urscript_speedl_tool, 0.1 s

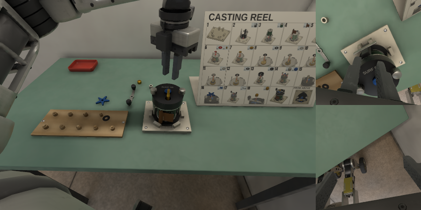R 465 128 121, 0 100 0, 93 0 -37, 110. L 37 208 339, 0 100 0, 72 0 -69, 25. Base. Head 22 45. Camera 1203, 0 71 70, 100 0 0

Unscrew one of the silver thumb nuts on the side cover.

speedl(in_tool([0.000, 0.000, 0.000, 0.00, 0.00, 0.00]), a=5) # right
rq_move(0) # right
speedl(in_tool([-0.007, 0.179, -0.025, 0.01, 0.01, 1.80]), a=5) # left
rq_move(198) # left
set_base([0.000, 0.000, 0.00])
set_head([0.00, 0.00])
